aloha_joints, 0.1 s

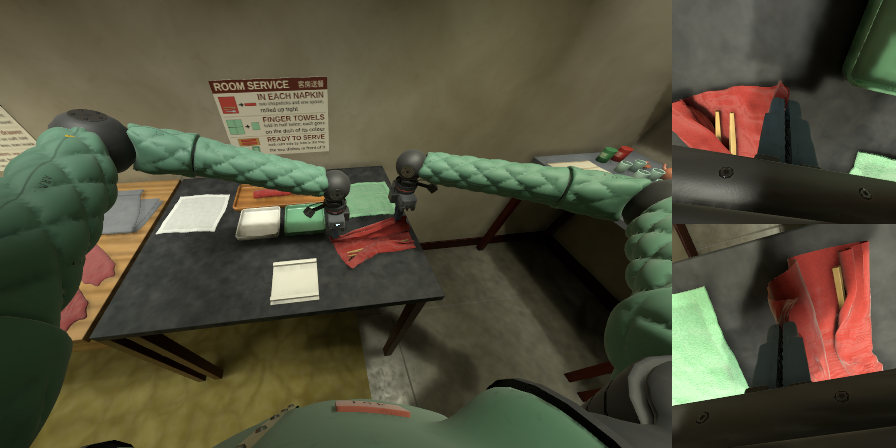R joints 75 59 -87 114 78 -84 -34, 690 -303 878, 0 0 -100, -100 1 0, 2. L joints 93 20 -112 107 85 -69 -3, 657 -73 850, 0 0 -100, 100 -1 0, 2. Torso joints 683. Base. Head -7 46. Camera 144 -14 1442, 68 -8 -72, -12 -99 0
[1.619, 0.348, -1.952, 1.875, 1.488, -1.207, -0.044, 0.02, 1.309, 1.031, -1.522, 1.995, 1.363, -1.466, -0.593, 0.02, 0.683, 0.000, 0.000, 0.000, -0.122, 0.800]

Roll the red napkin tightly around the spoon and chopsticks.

[1.612, 0.344, -1.953, 1.856, 1.487, -1.204, -0.057, 0.04, 1.300, 1.008, -1.522, 1.949, 1.354, -1.456, -0.614, 0.04, 0.683, 0.000, 0.000, 0.000, -0.123, 0.800]
